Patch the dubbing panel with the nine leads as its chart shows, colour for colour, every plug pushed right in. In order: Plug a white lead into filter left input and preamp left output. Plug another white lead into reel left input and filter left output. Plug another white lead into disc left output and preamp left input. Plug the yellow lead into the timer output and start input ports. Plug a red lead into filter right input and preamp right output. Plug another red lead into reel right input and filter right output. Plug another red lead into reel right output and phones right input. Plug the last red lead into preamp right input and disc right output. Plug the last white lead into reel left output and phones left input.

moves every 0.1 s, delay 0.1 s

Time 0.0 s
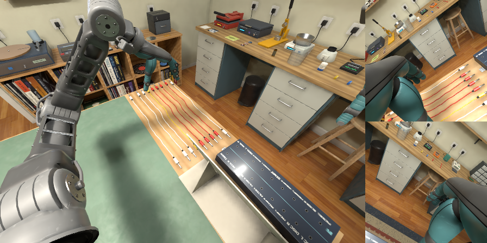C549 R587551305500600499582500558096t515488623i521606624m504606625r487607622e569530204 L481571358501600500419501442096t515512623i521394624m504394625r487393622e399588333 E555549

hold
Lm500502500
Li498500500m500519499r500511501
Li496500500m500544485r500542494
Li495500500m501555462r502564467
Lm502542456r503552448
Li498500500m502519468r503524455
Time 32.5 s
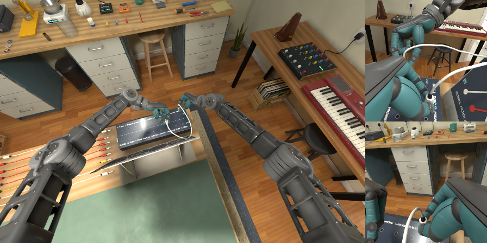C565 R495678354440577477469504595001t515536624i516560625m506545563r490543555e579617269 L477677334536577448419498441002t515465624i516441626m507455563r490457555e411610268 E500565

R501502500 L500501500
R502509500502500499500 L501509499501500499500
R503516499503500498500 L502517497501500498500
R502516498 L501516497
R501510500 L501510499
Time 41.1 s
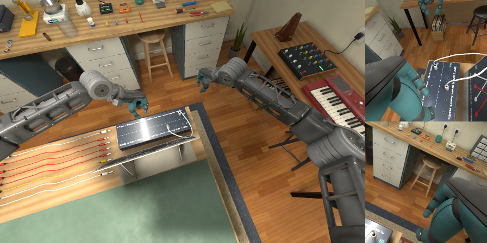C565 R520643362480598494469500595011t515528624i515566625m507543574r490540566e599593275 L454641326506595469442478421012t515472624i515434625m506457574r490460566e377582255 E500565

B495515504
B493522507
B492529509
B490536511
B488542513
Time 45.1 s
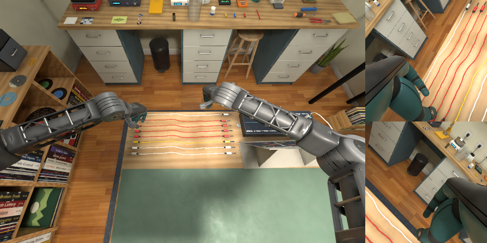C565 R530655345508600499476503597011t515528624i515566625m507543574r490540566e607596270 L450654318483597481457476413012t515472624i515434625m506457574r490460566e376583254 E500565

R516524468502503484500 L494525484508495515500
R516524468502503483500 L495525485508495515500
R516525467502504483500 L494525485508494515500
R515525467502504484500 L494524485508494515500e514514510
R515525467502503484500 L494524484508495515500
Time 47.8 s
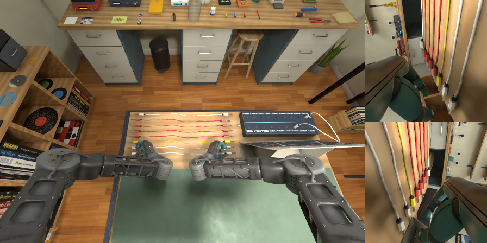C565 R556695299585553502498499600011t515528624i515566625m507543574r490540566e592619263 L439694298415553498502500400012t515472624i515434625m506457574r490460566e408615263 E500565

R516521497e503502496 L486522496500499500500
R509523498e496505497 L492524498
R504520499 L496520499
R500514498 L499514498
R500509498 L500509498
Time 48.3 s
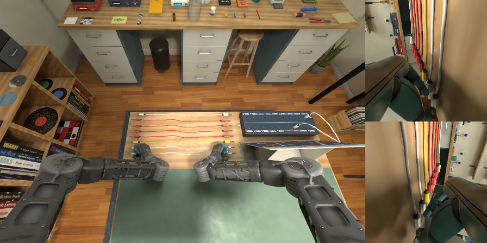C565 R562705298585552502498500600011t515528624i515566625m507543574r490540566e592621261 L434705296415553498503500400012t515472624i515434625m506457574r490460566e408619260 E500565

R500506499 L500506499
hold
Lt501497500i500502500
Lt501492498i501507498m500500498r500500498
Rt501504500i500498500 L500502499t502488497i502511497m500500497r500500497
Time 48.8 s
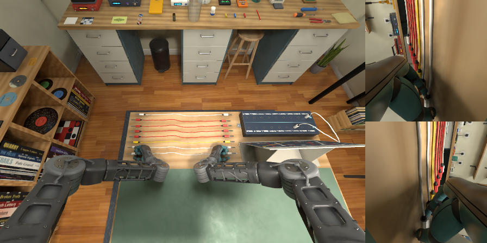C565 R562708297585552502498500600011t515528624i515566625m507543574r490540566e591623260 L434707296415553498503501400011t514472624i515435625m506457574r490460566e409620259 E500565

Rt501507499i501495499m500500498r500500497 Lt502489497i502512497m500500497
R502501499t501509498i501493498m500500497 L499502498t502488497i502514496m500500497r500500497
R503501499t501509498i501492498m500500497r500500497 L499501497i502514496m500500497r500500497
Rt500505499i500495499m500500497r500500497 L498501497t502489496i503515495m500500497
R501501499t501505499i501495499m500500497r500500497 Lt502488496i503516495m500500497r500500497
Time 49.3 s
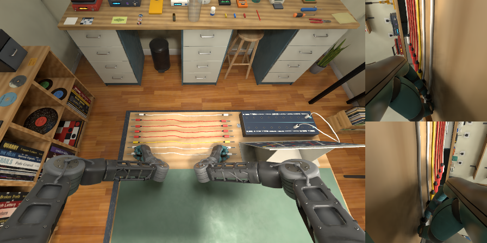C565 R563708297585552502498500600002t515535623i516561624m507543571r490540563e591623260 L434707296415553498503501400000t515463623i516439624m506457569r490459562e409620259 E500565

Rt501507498i501493498m500500497r500500497 Lm500500497
R501500499t501505498i501495498m500500497r500500497 Lt501487496m500500497r500499497
R501499499t501507498i501493498m500500497 L499500498t501486495m500500497
R500495499500500501500t501504499i501495499m500500497r500501497 L500496498
R497484500499500503500i500496499m500500497 L503486499499500497500t501486495i502516494m500499498r500499498
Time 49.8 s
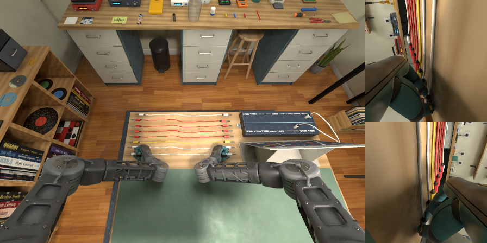C565 R563708297585553502498500600001t515535623i516560624m507543566r490541559e591623260 L433707296415553498503501400000t515464623i516440625m507457565r490459558e409620259 E500565

R493473502499499506500m500501498 L507475502499500494500t501491498i501510497e485484506
R488463505498497510500t500505499i500495499r500501499 L511465508499501489500t500496499i500506498m500498499r500499499e480477508
R486459507496496514500t500507498i501493498m499502499r500502499e526474506 L515459513499501485500t501493498i501508498r500499500e476474506
R486462511496496516500t501509497i502491497e525473504 L516461518499501483500t501491497i501510497e478475503
R487468514496496517500t501511497i502490497 L516467522499501483500t502489496i502511496
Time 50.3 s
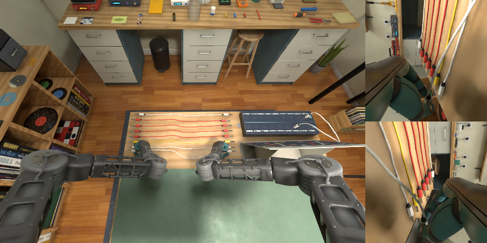C565 R558693299576565503493504600002t515535623i516560624m507544563r490542556e601614262 L438693299424566498501499400002t515465623i516440625m507455562r490457556e400610261 E500565

R487471514495496517500t502512496i502488496 L515471523498501483500t501491497i501510497
R488471514495496517500t501506498i500494498 L515472523498501483500t501495498i501506498
R488471515496496517500t501504499i500495499 L515471524499501482500t501495499
R488472515496496517500t501505498 L515472524499501482500
R487473514496496517500t501505499e517481496 L514472524499501483500e488483499
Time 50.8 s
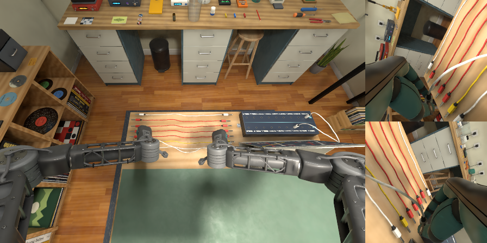C565 R550677306552585501484509598002t515535623i516560624m506545563r490543556e613603261 L448677311449586498499497400003t515465623i516440625m507455562r490457556e390601261 E500565

R488473514495496517500t500506498i501493498e516481496 L514472524499501483500e489484499
R488472515495496518500i501492498e515483494 L515472524499501482500t501493498e490486498
R488472515496496518500t501509498i502491497e513485493 L515473523499501482500
R488473515496496517500t501507499i501493498 L514473524499501482500
R489474515496495517500t501506499i501494498 L514473524499502482500
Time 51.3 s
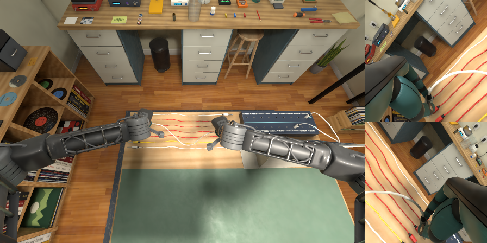C565 R542663313522597496473510596002t515535623i516560625m506545563r490543556e621594258 L457662324480598497495496400003t515465624i516440625m507455562r490457556e385593260 E500565

R488474515495495517500t501508498i501492498 L514473524499502482500
R488474514495496517500t501507498i501493498 L514474523499501482500
R488474515496496518500t501506498i501494498 L514474524499501483500
R488474514496496518500 L514473524499501483500t500493498
R488474515495496517500t501507498i501493498 L515473524499501482500
